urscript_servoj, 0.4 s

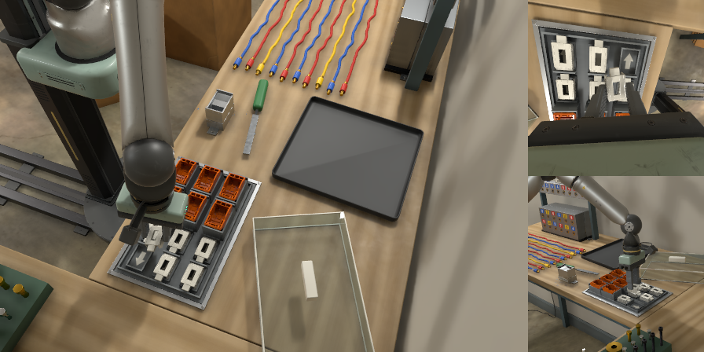R joints 21 47 -32 94 20 48 20, 424 -394 73, -12 -6 -99, -97 -20 13, 30. Torso joints 575. Base. Camera 737 -690 814, -19 54 -82, 94 35 2
servoj([0.3618, 0.8210, -0.5517, 1.6385, 0.3574, 0.8445, 0.3467])
rq_move(186)
set_torso([0.575])
set_base([0.000, 0.000, 0.0000])

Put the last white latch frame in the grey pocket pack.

servoj([0.4497, 0.8674, -0.5753, 1.5827, 0.4277, 0.9103, 0.4209])
rq_move(200)
